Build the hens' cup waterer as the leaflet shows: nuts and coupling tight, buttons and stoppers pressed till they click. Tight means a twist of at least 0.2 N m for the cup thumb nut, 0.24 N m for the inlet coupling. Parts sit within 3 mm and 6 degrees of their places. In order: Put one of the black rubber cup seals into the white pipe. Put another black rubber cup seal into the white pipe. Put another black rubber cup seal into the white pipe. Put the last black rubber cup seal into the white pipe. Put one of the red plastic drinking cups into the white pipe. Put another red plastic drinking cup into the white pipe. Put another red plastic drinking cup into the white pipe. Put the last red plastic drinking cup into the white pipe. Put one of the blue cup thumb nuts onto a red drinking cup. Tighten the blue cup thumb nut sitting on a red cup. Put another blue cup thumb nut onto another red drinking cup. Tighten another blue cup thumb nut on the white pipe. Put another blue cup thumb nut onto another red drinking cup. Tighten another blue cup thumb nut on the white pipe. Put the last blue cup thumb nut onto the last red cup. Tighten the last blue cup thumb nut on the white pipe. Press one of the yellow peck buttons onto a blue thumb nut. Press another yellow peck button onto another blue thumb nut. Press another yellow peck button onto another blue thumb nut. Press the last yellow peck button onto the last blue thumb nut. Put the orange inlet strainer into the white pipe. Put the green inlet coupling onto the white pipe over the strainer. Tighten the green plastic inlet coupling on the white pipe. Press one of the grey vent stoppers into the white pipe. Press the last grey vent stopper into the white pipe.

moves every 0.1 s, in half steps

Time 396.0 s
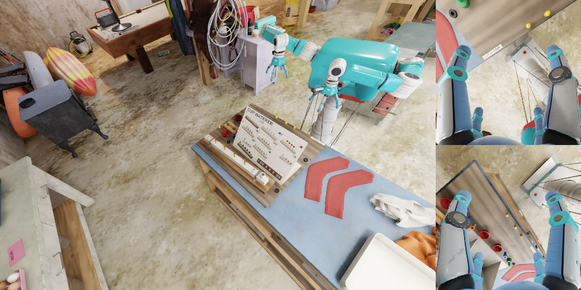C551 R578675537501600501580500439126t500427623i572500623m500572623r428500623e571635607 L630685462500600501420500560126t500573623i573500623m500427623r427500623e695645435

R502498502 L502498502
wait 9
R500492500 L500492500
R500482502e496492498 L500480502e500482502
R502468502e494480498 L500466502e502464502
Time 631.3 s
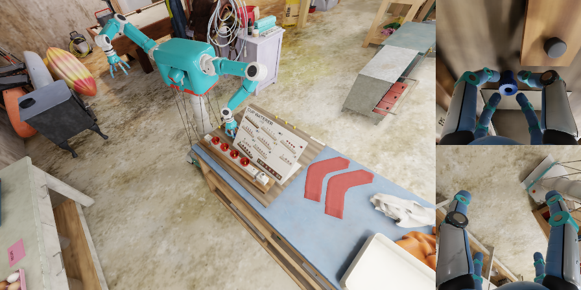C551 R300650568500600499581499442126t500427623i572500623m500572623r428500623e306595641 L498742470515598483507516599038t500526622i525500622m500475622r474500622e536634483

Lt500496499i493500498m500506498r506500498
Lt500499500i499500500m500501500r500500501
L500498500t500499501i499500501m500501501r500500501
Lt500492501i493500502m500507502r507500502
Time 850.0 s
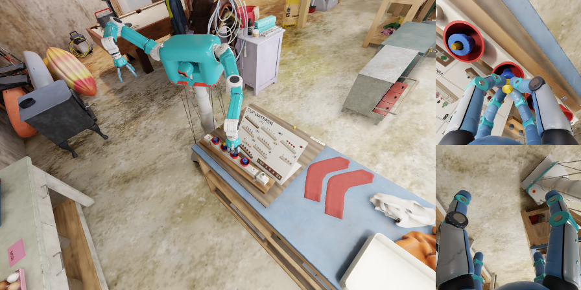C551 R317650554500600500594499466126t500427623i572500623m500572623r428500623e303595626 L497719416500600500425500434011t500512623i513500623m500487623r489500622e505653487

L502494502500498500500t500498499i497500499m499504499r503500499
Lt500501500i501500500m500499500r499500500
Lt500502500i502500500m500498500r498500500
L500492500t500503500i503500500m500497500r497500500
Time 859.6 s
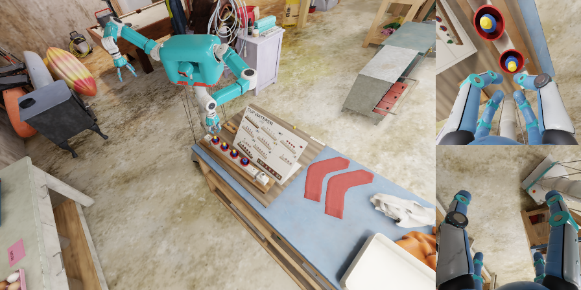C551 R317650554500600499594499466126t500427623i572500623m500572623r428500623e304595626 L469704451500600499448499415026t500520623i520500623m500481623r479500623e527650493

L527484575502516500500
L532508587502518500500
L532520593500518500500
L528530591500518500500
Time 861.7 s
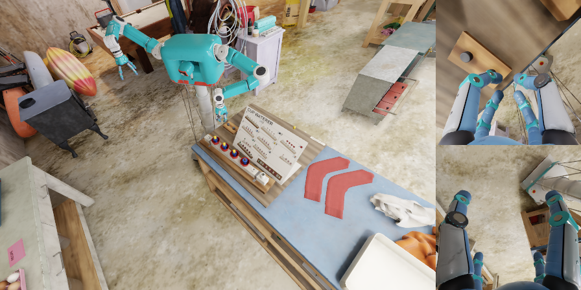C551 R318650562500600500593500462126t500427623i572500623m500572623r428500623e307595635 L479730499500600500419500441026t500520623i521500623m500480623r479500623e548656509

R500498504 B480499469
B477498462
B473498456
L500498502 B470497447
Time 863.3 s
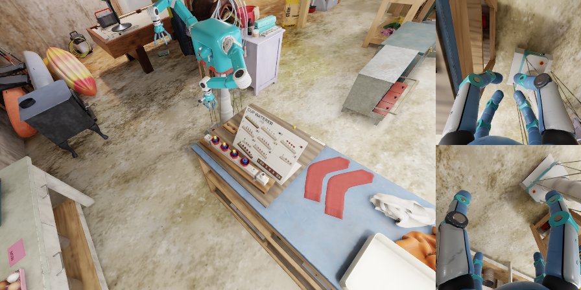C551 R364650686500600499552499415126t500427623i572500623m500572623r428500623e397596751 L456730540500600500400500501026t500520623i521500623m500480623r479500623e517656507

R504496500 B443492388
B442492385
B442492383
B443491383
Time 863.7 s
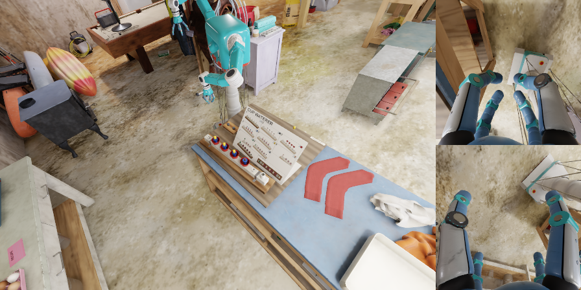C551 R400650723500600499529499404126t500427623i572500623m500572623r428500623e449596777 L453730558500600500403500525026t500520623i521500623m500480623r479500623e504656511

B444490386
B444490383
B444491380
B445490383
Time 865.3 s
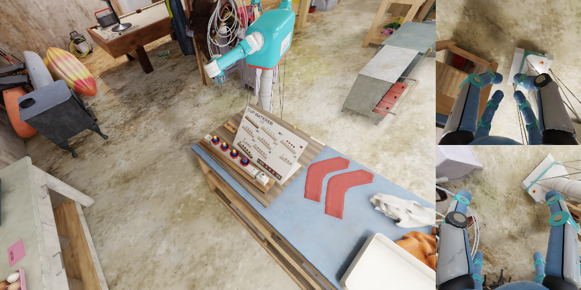C551 R575650761499600500442499418126t500427623i572500623m500572623r428500623e648596756 L478730618500600500461500592026t500520623i521500623m500480623r479500623e471656549

B462482417
B464481420
B466481425
L500498498 B469480430
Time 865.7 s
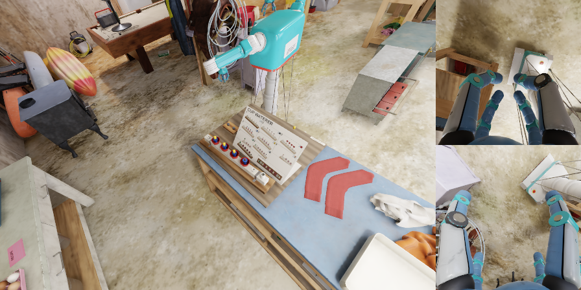C551 R603650752499600500431499428126t500427623i572500623m500572623r428500623e674596737 L485730625500600500475500597026t500520623i521500623m500480623r479500623e469656558

R498498500 B472479436
B476479441
B479478445
R498498500500498500500 B483478450
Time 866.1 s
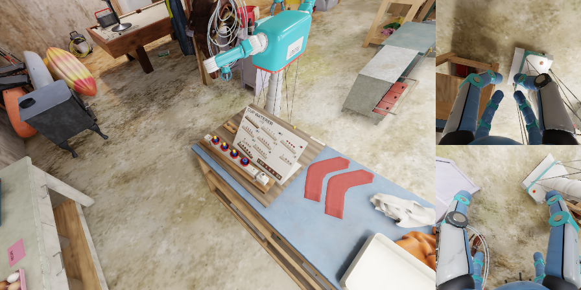C551 R620650744499600500425499434126t500427623i572500623m500572623r428500623e689596722 L491730628500600500484500599026t500520623i521500623m500480623r479500623e469656562

L500498498500498500500 B487477455
B491477462
hold
B494476481
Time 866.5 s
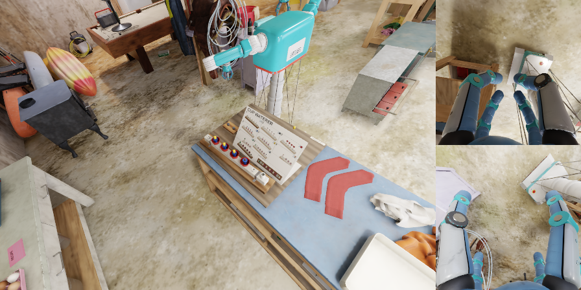C551 R630650739499600500421499439126t500427623i572500623m500572623r428500623e698596713 L494730633500600500490500599026t500520623i521500623m500480623r479500623e467656569

R498498502 L500498500 B487476493
B476477486
B466478479
B458479477
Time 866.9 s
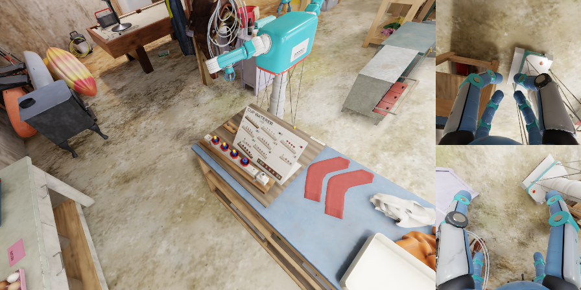C551 R633650733499600500422499437126t500427623i572500623m500572623r428500623e702596708 L500730622500600500487500599026t500520623i521500623m500480623r479500623e475656557

B451480477
B444482477
B439483477
B436484477
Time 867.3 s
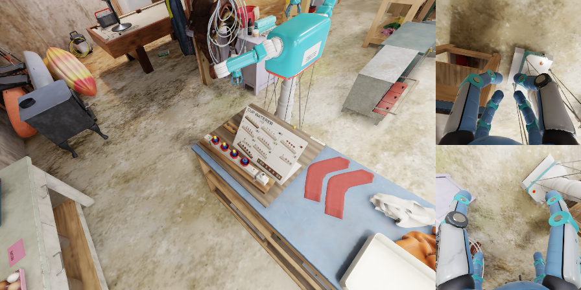C551 R648650715499600500422499437126t500427623i572500623m500572623r428500623e717596690 L515730604500600500487500599026t500520623i521500623m500480623r479500623e491656539

B434485477
B434486477
B437487477
B441488477
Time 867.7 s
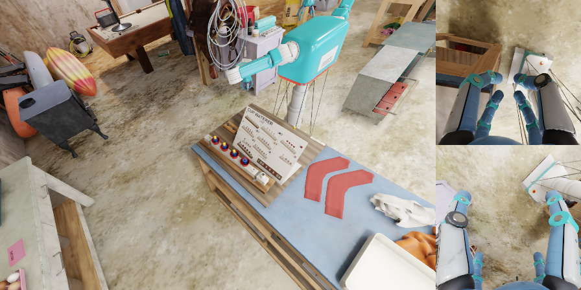C551 R667650692499600500422499437126t500427623i572500623m500572623r428500623e735596668 L534730581500600500487500599026t500520623i521500623m500480623r479500623e509656517

B446489477
B454490477
B463491477
B473491477
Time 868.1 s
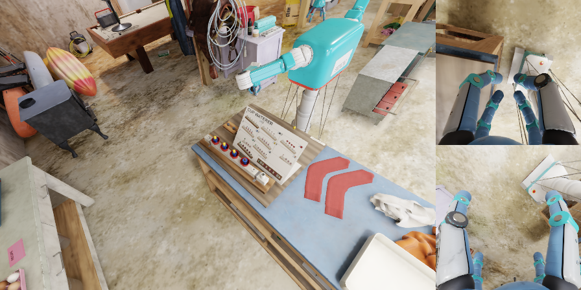C551 R680650676499600500422499437126t500427623i572500623m500572623r428500623e749596652 L547730565500600500487500599026t500520623i521500623m500480623r479500623e522656501

B483491477
hold
hold
R496500502 L498500502
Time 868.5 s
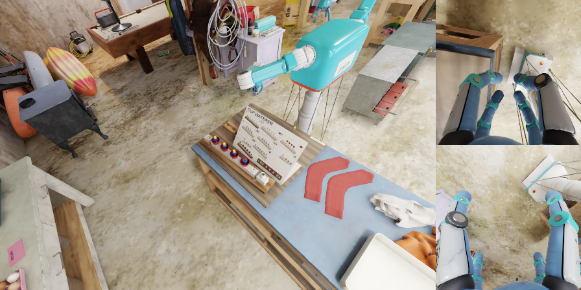C551 R687650673499600500420499440126t500427623i572500623m500572623r428500623e755596645 L550730566500600500490500600026t500520623i521500623m500480623r479500623e523656503

hold
hold
L502496496
hold
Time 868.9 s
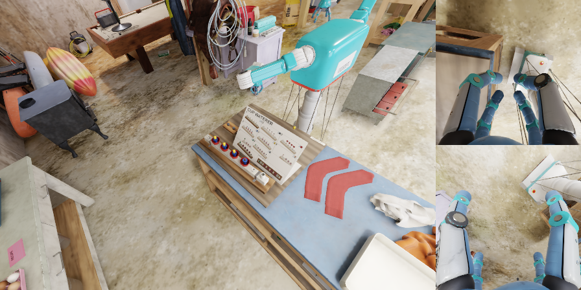C551 R687650672499600500420499440126t500427623i572500623m500572623r428500623e755595645 L550730566500600500491500600026t500520623i521500623m500480623r479500623e523656503

hold
hold
hold
B499500500
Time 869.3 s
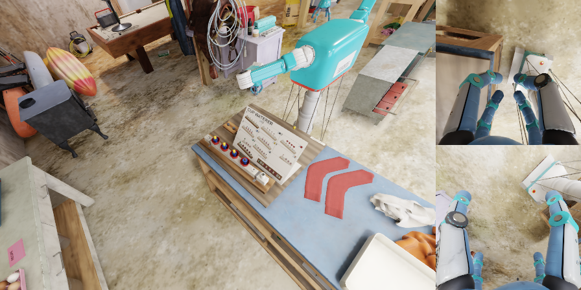C551 R687650672499600500420499440126t500427623i572500623m500572623r428500623e755595645 L550730567500600500491500600026t500520623i521500623m500480623r479500623e523656503

B492500497
B481500492
B469501485
B459502475
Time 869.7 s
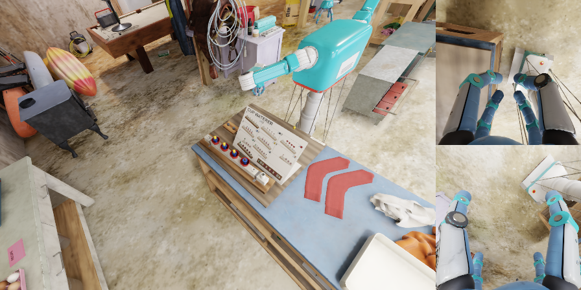C551 R692650666500600500420499441126t500427623i572500623m500572623r428500623e760595637 L555730561500600500492500600026t500520623i521500623m500480623r479500623e527656497

R506496494 B450502471
B442502468
B439502465
L502496498 B438502464
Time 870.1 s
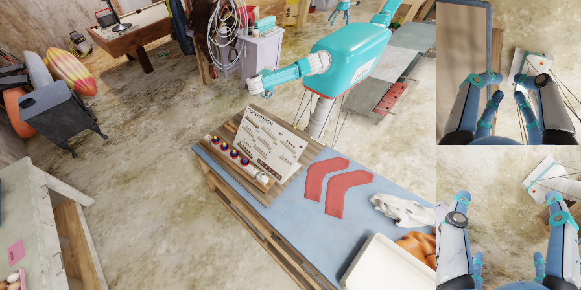C551 R713650643499600500416499445126t500427623i572500623m500572623r428500623e779596612 L569730547500600500497500600026t500520623i521500623m500480623r479500623e538656485

R502498498 B440501464
B445501466
B453501467
B463501472
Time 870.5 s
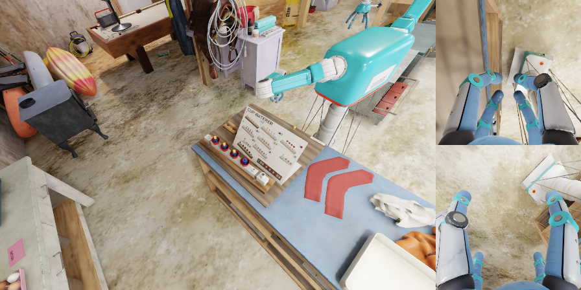C551 R733650620499600500413499451126t500427623i572500623m500572623r428500623e797596585 L584730533500600500504500600026t500520623i521500623m500480623r479500623e548656474

B475501476
B488501483
R496500508 L498500504 B490502495
B480502510
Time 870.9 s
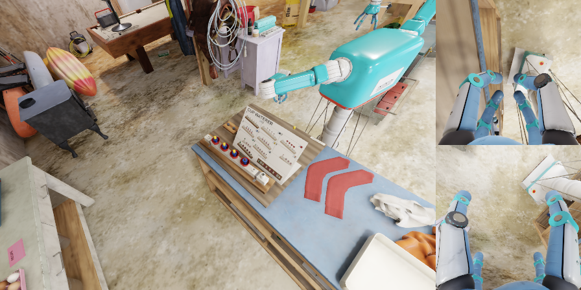C551 R741650613499600500411499454126t500427623i572500623m500572623r428500623e803596575 L588730531500600500507500600026t500520623i521500623m500480623r479500623e551656472

B467501525
R507492484 L505494486 B456501536
B449502544
R498498500 B447502550
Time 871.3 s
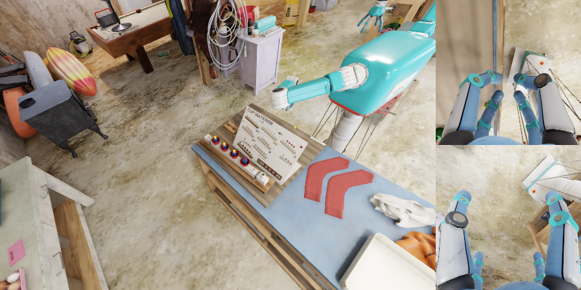C551 R742650600499600500415499447126t500427623i572500623m500572623r428500623e807595567 L597730506500600500499500600026t500520623i521500623m500480623r479500623e564656446

B450502552
L500498500 B458502547
B470503539
R498500504 B485503529
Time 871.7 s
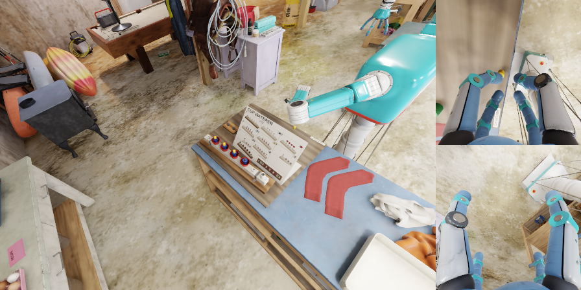C551 R742650589499600500420499440126t500427623i572500623m500572623r428500623e809595562 L605730483500600500491500600026t500520623i521500623m500480623r479500623e579656418

hold
hold
R504498502 L502496504
R510496494
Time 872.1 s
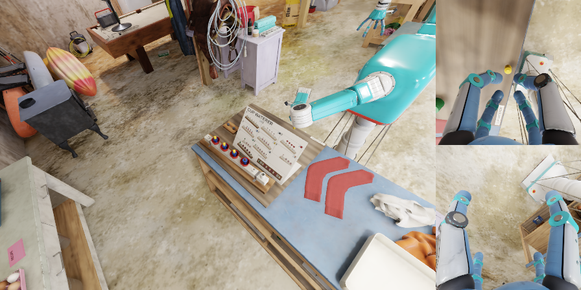C551 R738650589499600500422499437126t500427623i572500623m500572623r428500623e807595564 L605730478500600500487500599026t500520623i521500623m500480623r479500623e581656413

hold
hold
hold
hold
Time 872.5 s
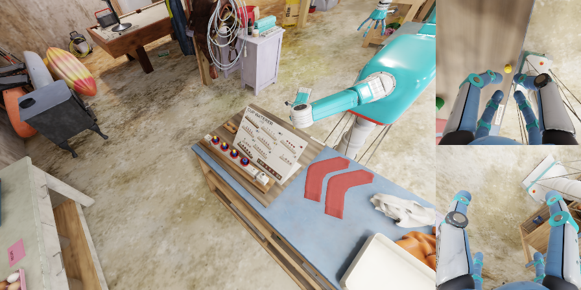C551 R738650589499600500422499437126t500427623i572500623m500572623r428500623e807595564 L605730478500600500487500599026t500520623i521500623m500480623r479500623e581656413

hold
B500500500
hold
hold
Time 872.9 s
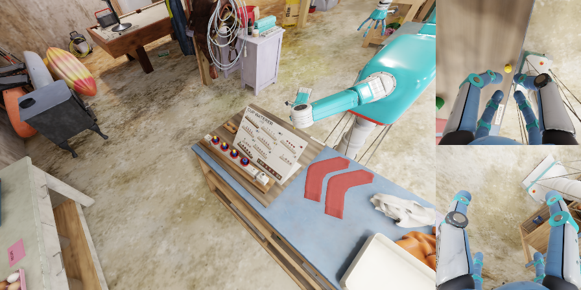C551 R738650589499600500422499437126t500427623i572500623m500572623r428500623e807595564 L606730478500600500487500599026t500520623i521500623m500480623r479500623e581656413

hold
hold
L500502500500512500500i499500500r501500500
L500506500500528500500
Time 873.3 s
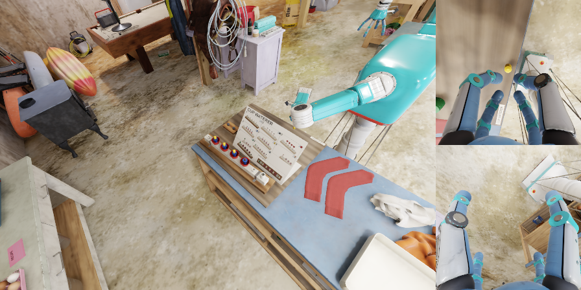C551 R738650589499600500422499437126t500427623i572500623m500572623r428500623e807595564 L606730478500600500490500600026t500520623i520500623m500480623r479500623e581656413

L502508498500550500500
L502508498500568500500
L502510498500576500500
L502508498500574500500
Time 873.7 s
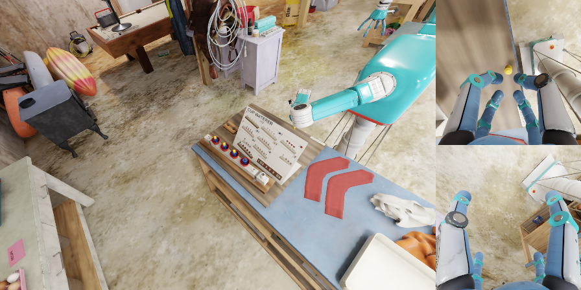C551 R738650589499600500422499437126t500427623i572500623m500572623r428500623e807595564 L606733477500600500536500593026t500520623i520500623m500480623r480500623e581656414

L502506498500556500500
L500504498500536500500
L500502498500518500500
hold
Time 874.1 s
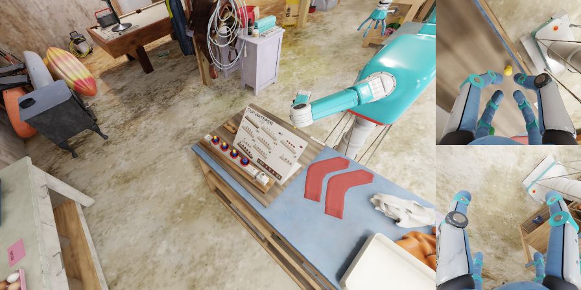C551 R738650589499600500422499437126t500427623i572500623m500572623r428500623e807595564 L606734477500600500563500578026t500520623i520500623m500480623r480500623e581656414

hold
L500514500
L500532500
L502540500
